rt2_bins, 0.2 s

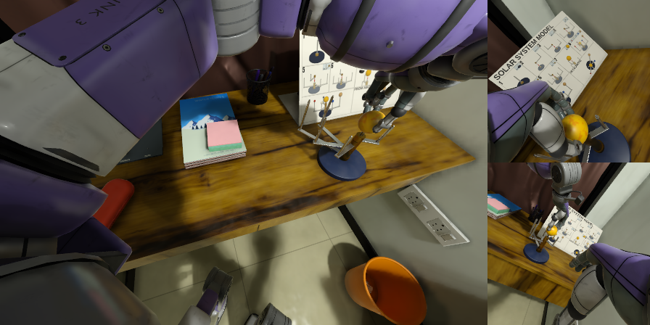R 399 -337 201, 21 15 -97, 79 56 26, 96, tips 15 -12 123, 21 106 124, 4 106 125, -13 107 122. L 585 -69 168, 0 1 -100, -95 -31 0, 42, tips 15 -18 124, 24 -75 126, 6 -74 125, -10 -40 63. Base. Head 30 55. Camera 182 36 417, 50 29 -82, 50 -87 0

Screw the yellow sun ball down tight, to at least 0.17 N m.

0 128 128 128 128 128 128 0 128 128 128 128 128 128 128 128 128 128 128 128 127 128 128 128 128 53 183 128 129 128 128 130 128 128 129 128 128 128 126 128 128 128 128 128
